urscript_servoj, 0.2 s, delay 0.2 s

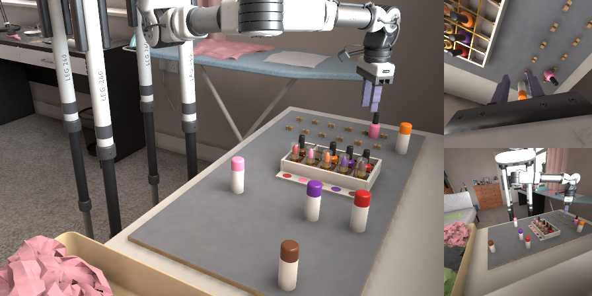R joints 5 102 -97 90 102 -83 26, 665 361 159, 0 1 -100, -85 53 1, 36. Torso joints 629. Base. Camera 1224 -638 540, -69 59 -43, 65 76 0
servoj([0.0816, 1.7743, -1.6919, 1.5771, 1.7776, -1.4429, 0.4553])
rq_move(173)
set_torso([0.629])
set_base([0.000, 0.000, 0.0000])

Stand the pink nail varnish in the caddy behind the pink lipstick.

servoj([-0.1629, 1.7407, -1.7019, 1.3871, 1.7630, -1.4630, 0.5140])
rq_move(171)
